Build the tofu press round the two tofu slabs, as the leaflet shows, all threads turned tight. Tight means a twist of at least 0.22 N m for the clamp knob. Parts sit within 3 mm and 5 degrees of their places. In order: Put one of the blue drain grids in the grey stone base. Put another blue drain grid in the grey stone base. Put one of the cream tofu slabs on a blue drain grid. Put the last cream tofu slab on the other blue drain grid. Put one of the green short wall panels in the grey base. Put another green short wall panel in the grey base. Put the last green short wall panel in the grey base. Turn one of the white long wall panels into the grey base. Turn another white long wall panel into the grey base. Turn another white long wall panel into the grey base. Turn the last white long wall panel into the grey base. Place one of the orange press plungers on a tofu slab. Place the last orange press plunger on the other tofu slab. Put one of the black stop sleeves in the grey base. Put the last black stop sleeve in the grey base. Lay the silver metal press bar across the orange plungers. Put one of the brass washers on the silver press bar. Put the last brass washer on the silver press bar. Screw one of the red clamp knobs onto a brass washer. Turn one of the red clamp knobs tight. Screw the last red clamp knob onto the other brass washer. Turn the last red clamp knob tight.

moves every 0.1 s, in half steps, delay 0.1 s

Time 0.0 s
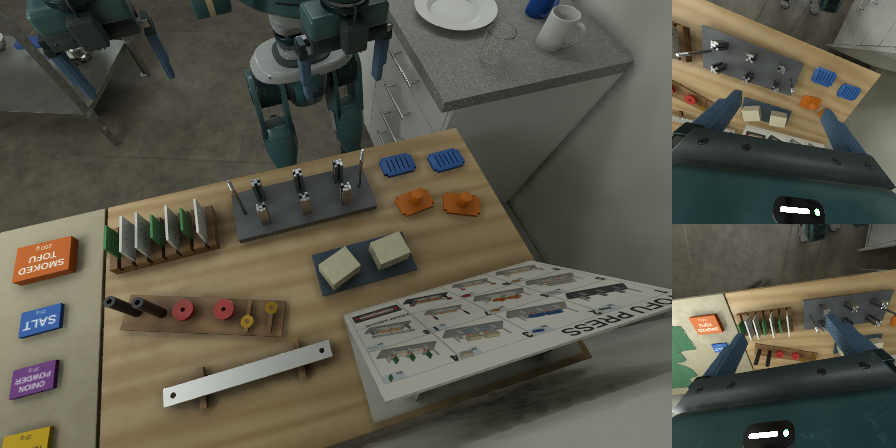C563 R421592358500600501593499537110e364552405 L504596360499600500593501537110e563549406

hold
E510495
E531484
E554473
E563469
E549476
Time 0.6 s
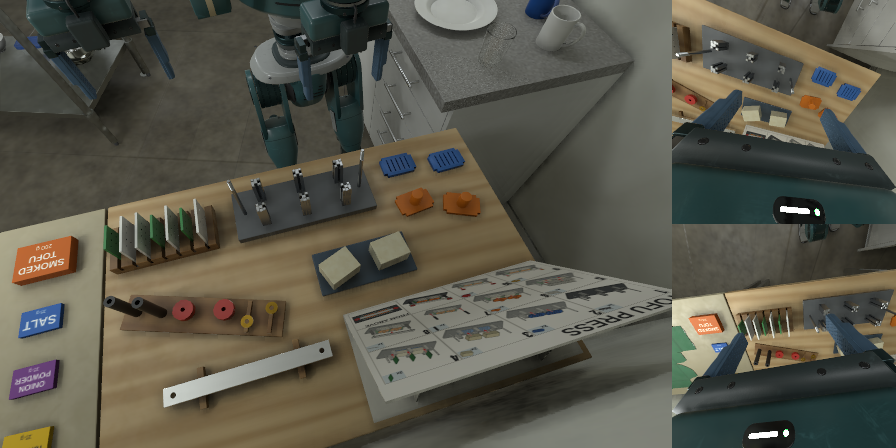C563 R421592358500600501593499537110e364552405 L504596360499600500593501537110e563549406

hold
hold
hold
hold
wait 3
R500506500e500506500 L500506500e500506500
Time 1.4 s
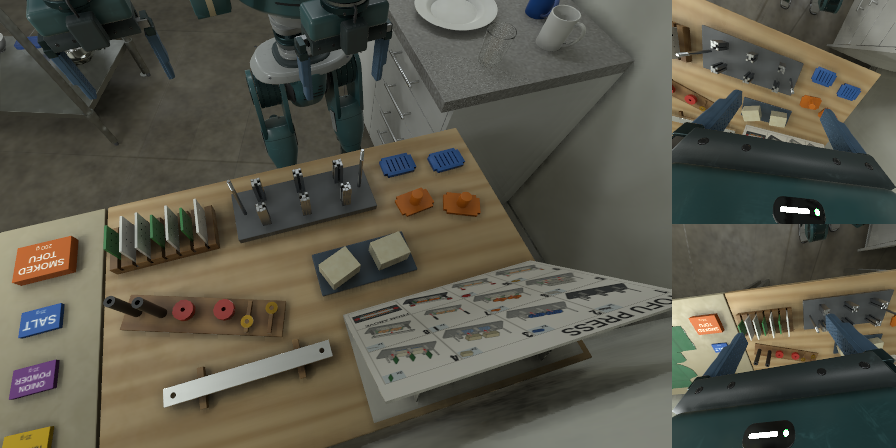C563 R421592358500600501593499537110e364552405 L504596360499600500593501537110e563549406

R500520500e500520500 L500520500e500520500
R500536500e500536500 L500536500e500536500
R500546500e498546499 L500546500e500544500
R500552500e498548499 L500552500e503546499
R500548500e498544499 L500548500e501544498
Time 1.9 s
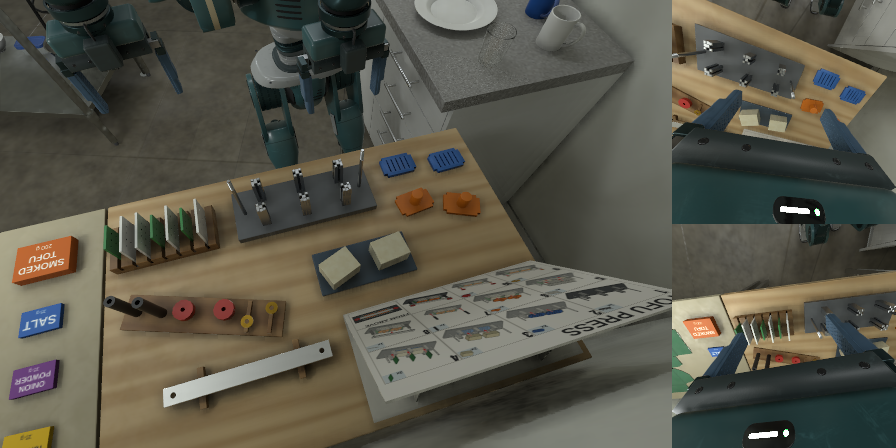C563 R421603358500600501593499537110e364562405 L504607360499600500593501537110e563559406

R500540500e500542500 L500542500e500542500
R500532500e502536501 L500532500e497538501
R500518500e504522501 L500518500e497526501
L500504500
R500500500
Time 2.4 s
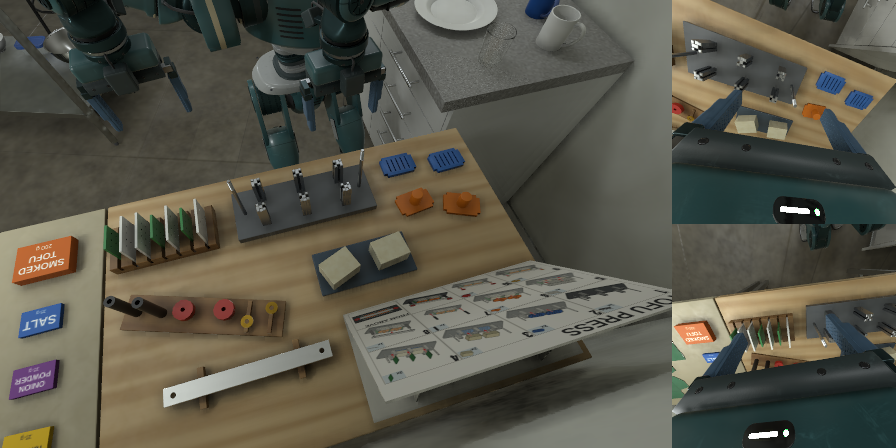C563 R421610358500600501593499537110e364570405 L504614360499600500593501537110e563567406

hold
hold
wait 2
R498502499500502500500
R494502498501506498500
R493502497500508496500
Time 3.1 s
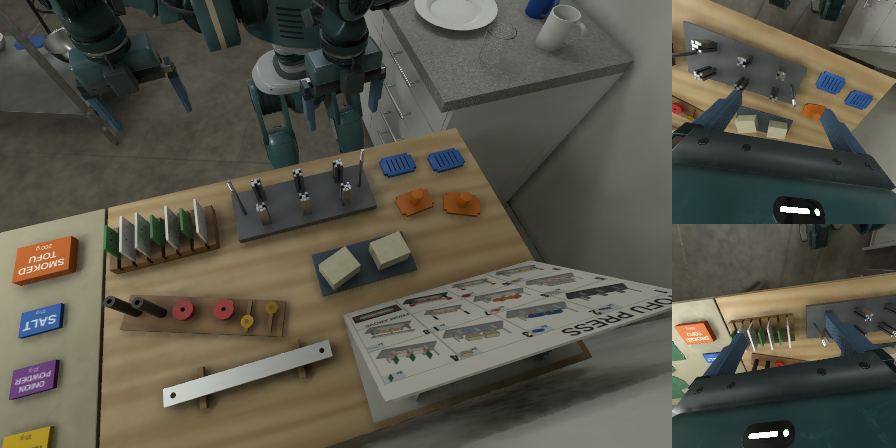C563 R420610358501600501593499536110e364570405 L504614360499600500593501537110e563567406

R489504496500510494500e491516507
R486508497500514494500e490518509
R485510494500516494500e489524506
R485512494503518493500e488528504
R486514492504520491500e488532504
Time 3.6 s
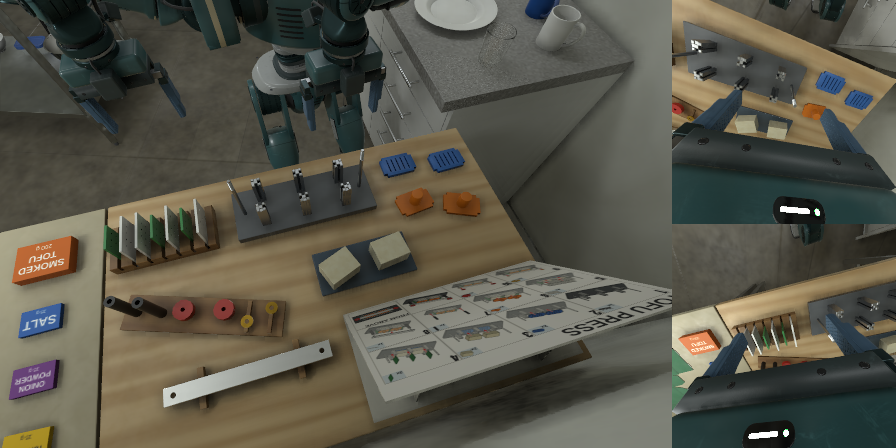C563 R417612356507600501597493523110e361577406 L504614360499600500593501537110e563567406

R488516491503520488500e488538502
R491518490504520489500e490540498
R494520489506520490500e492540493
R499522487506518490500e494544489
R506524485506518490500e498542484
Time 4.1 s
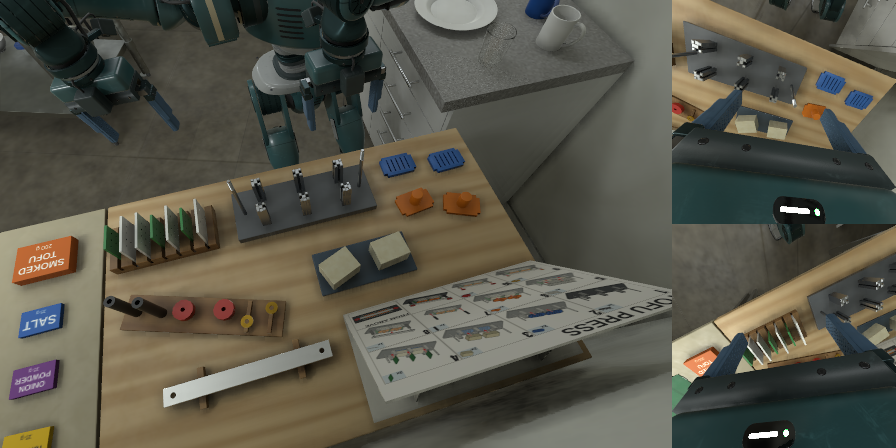C563 R415617354518598503598482504110e358588405 L504613360499600500593501537110e563567406

R510524485508518490500e503540477
R516522483507516492500e505538472
R522520483509514495500e509534467
R527518481508512497500e514530465
R530516480507510499500e517526462
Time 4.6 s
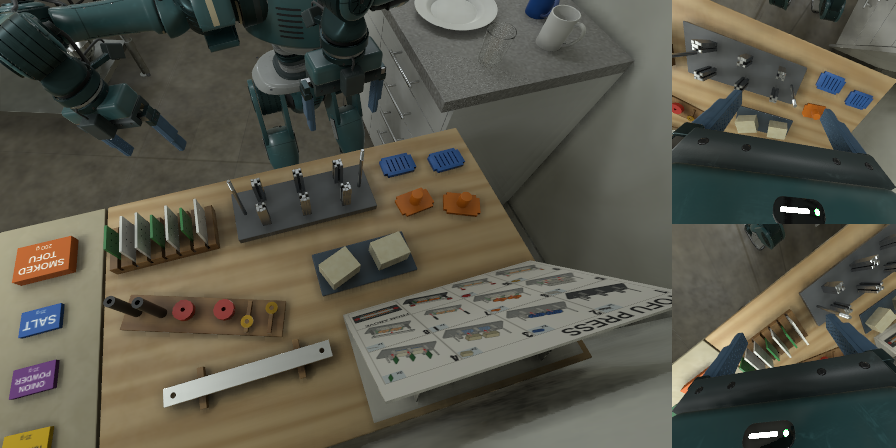C563 R419623349526596507596475487110e360598397 L504614360499600500593501537110e563567406

R532512480506510500500e520516461 Le499498502
R533508481505510504500e521508459
R537502478504510506500e526500457 Le499498502
R534500479503508508500e526494461
R529496481500508511500e525488465 Le500500500
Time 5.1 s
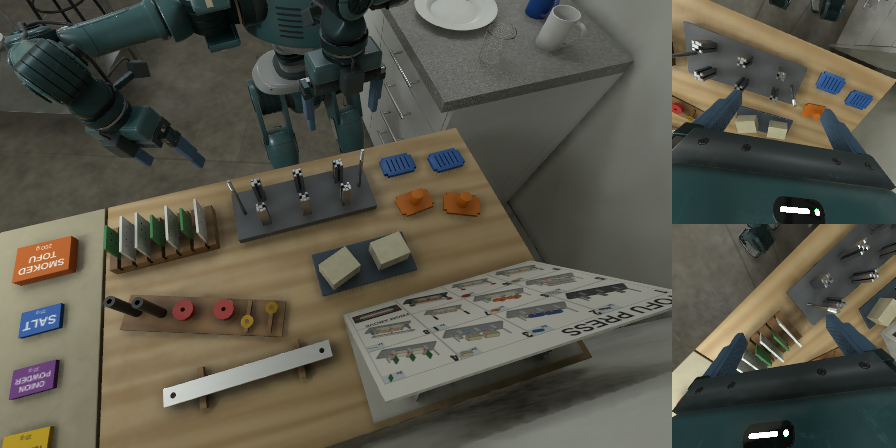C563 R428625343524597510595479477110e366600386 L504614360499600500593501537110e563566407

R526494483499508513500e525480469
R523490481497510512500e521478474
R519490484496510511500e522474477
R515488484495508513500e518474481
R512486486495508513500e521474480
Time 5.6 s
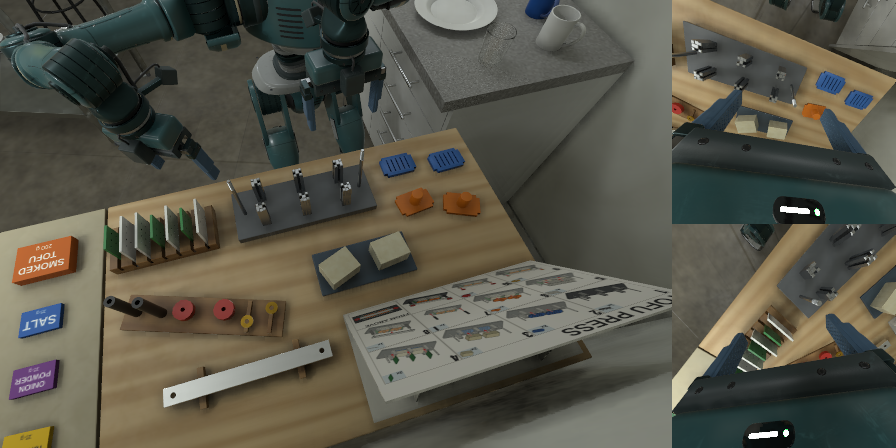C563 R434623338513599507594490469110e373593378 L504614360499600500593501537110e563566407

R510486487496508511500e517476485
R506488490496508511500e512474492
R504488491494508509500e511478494
R501488492495506507500e509486495
R500492494497504507500e509486495
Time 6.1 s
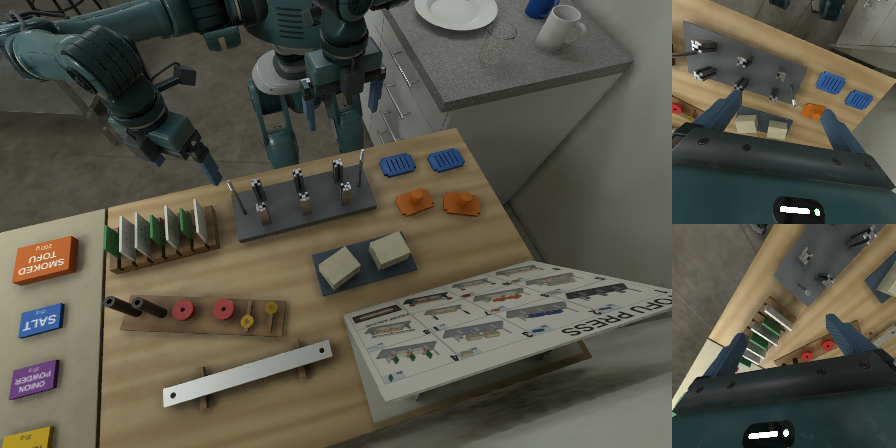C563 R436619335503600502592498462110e376587375 L504614360499600500593501537110e563566407

R500494496498502506500
hold
hold
R500500500
B501498499
B503492496
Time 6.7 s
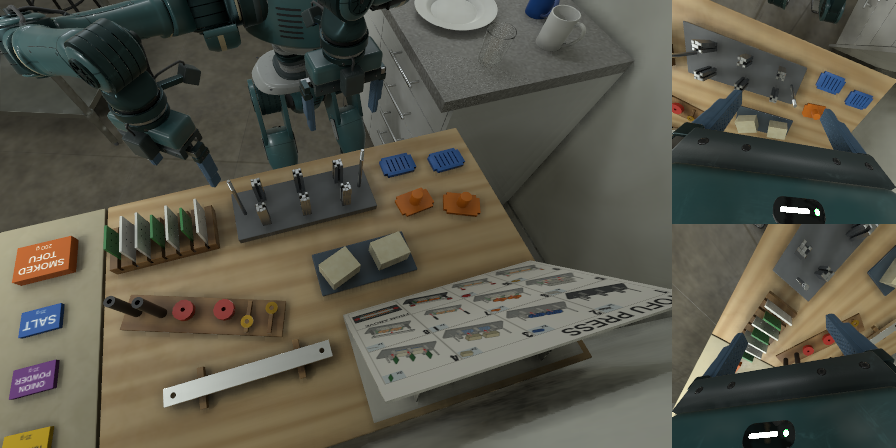C563 R436618334500600500592500461110e377586375 L504614360499600500593501537110e563566406

B506484491
B509478487
B511473485
B512469484
B513468483
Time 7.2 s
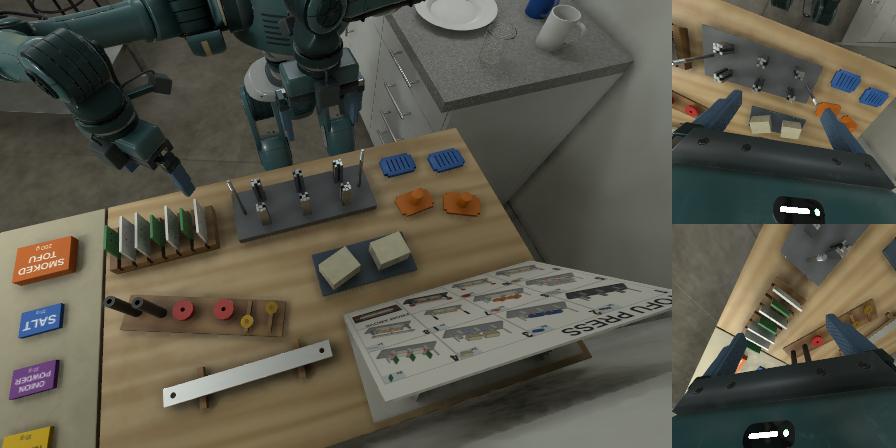C563 R422618328500600500590500457110e363586371 L491614351499600500594501533110e550566393

B512470483
B510474485
B508479488
B506485492
B503493496
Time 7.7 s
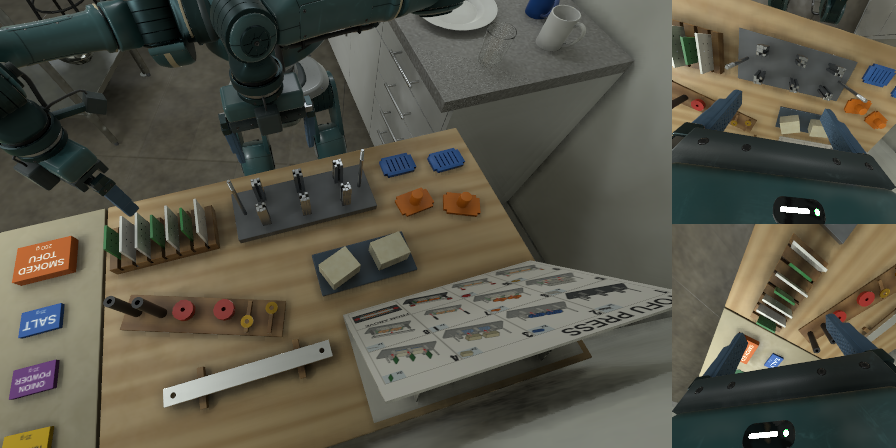C563 R402618321500600500588500452110e347586367 L473614340499600500596501528110e535566380

hold
hold
hold
hold
hold
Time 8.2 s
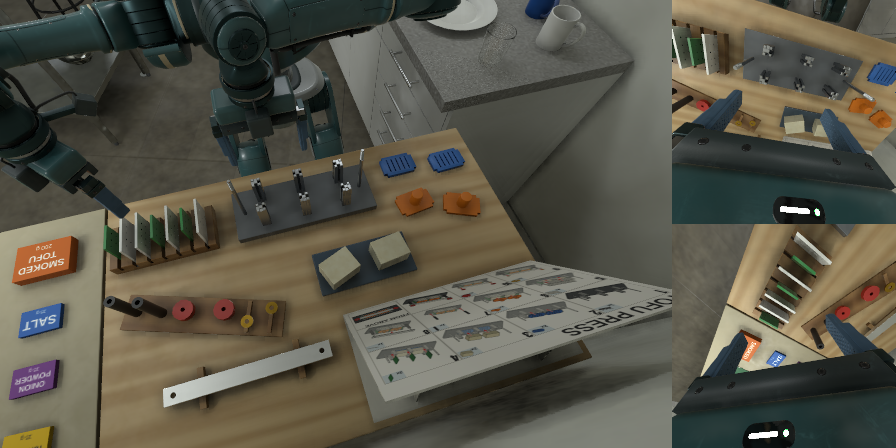C563 R401618321500600500587500452110e347586367 L472614339499600500596501527110e535566380

hold
L504500501500498500464
L515500506500494500500
L532500513500486500500
L560500521500472500500
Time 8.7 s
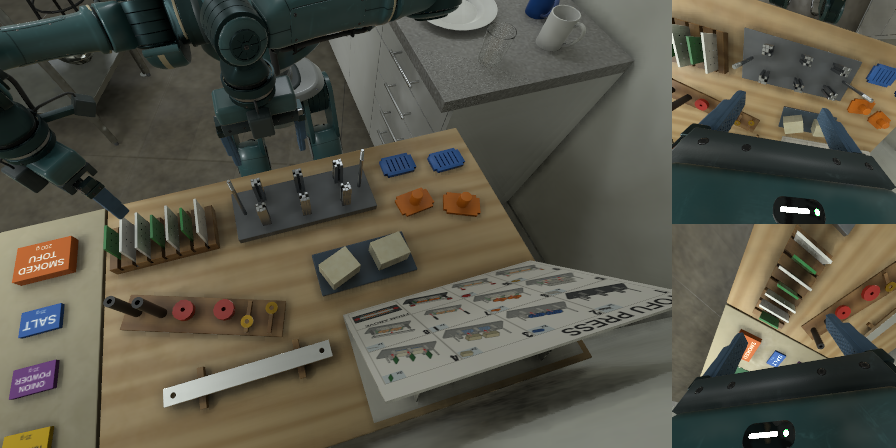C563 R401618321500600500587500452110e347586367 L474614340499600500595501531092e539566381

L587500531500460500500
L603498540500452500500
L608498543500450500500e592492566
L608500543501448498500e586494572
L610500544501448498500e581504575
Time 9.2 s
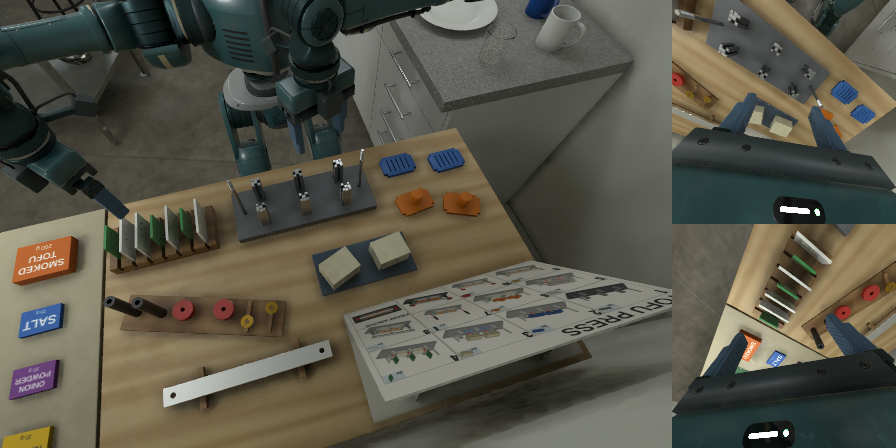C563 R401618321500600500587500452110e347586367 L500614350499600499574501567074e563565396

L611500542501448498500e575510580
L611500542500448500500e568516582
L611504542502450501500e564524583
L609514541502450499500e556530582
L603536540501452498500e550540581
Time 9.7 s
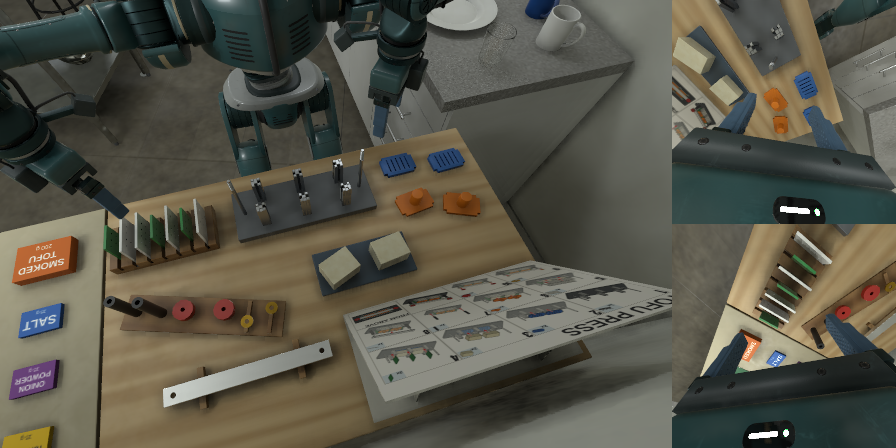C563 R401618321500600500587500452110e347586367 L531615362499600499533501594074e583570419

L598556536501454498500e545550577
L590572534501458498500e536554571
L584582532501462498500
L579586531500464500500
L577588528500464500500
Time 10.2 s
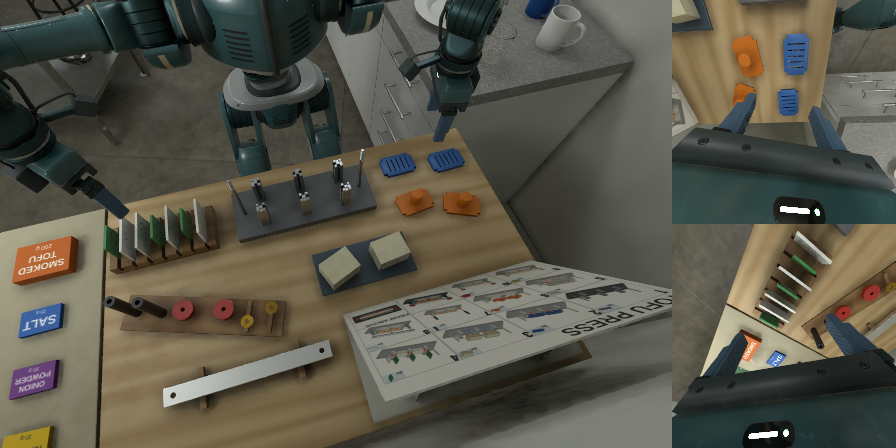C563 R401618321500600500587500452110e347586367 L556633372500600500492500600074e592586440

L566590525500470500500
L551590519501476498500
L528570510501486498500
L510544503
L502520501
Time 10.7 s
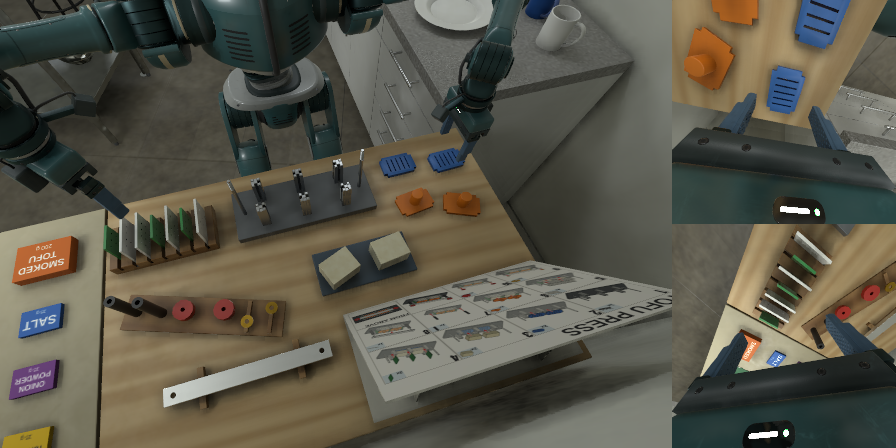C563 R401618321500600500587500452110e347586367 L570655377500600500471500596074e594595448

L500504500500500500500
hold
hold
L500500500
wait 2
L501506502
L501512504
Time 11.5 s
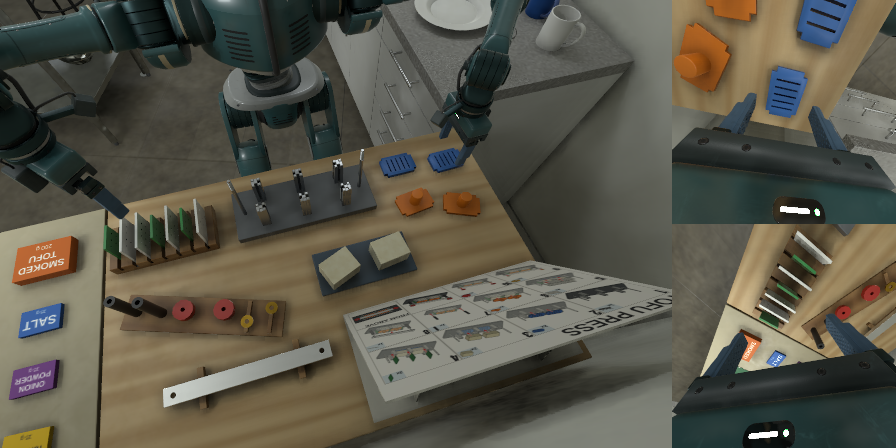C563 R401618321500600500587500452110e347586367 L570657377500600500471500596074e594595448

L501524504
L502534501
L501538498
L500536500e500498494
L500528500
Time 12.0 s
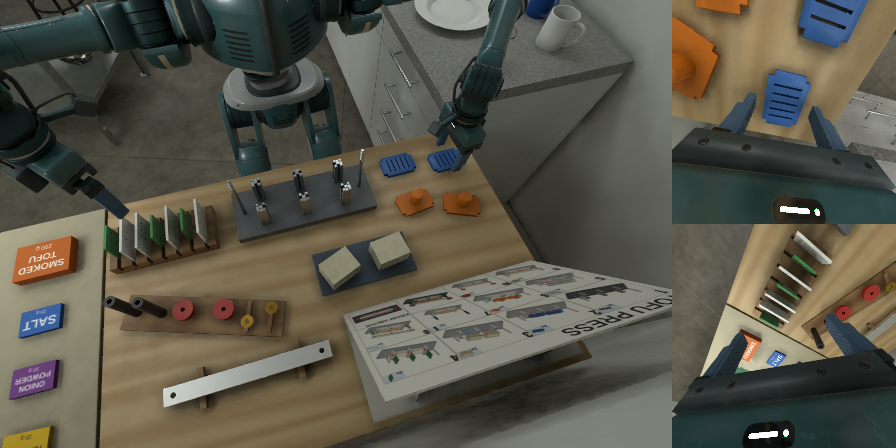C563 R401618321500600500587500452110e347586367 L570666378500600500471500596074e594596447

L500516500500500500460
L500508500500500500460
L501502498498502499460
L500500500500502500460
L500500500500500500490
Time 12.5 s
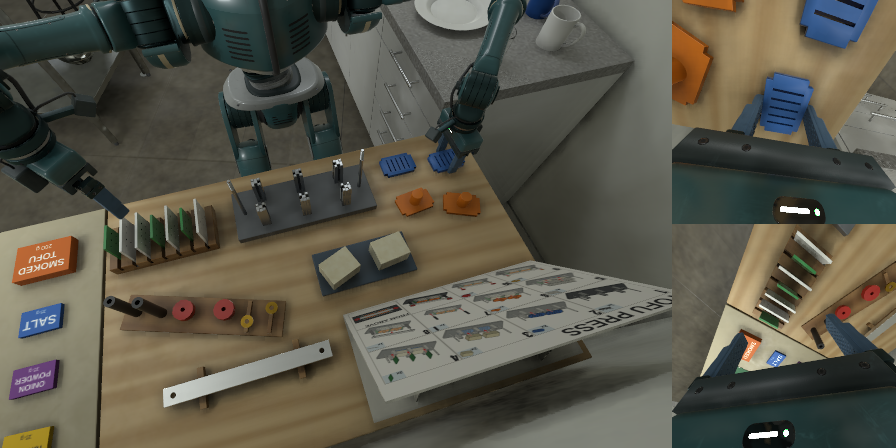C563 R401618321500600500587500452110e347586367 L570668378500600500471500596055e594596447

L500500500500500500490
L500496500500500500490
L496482499
L490462497
L470432489
L447408481
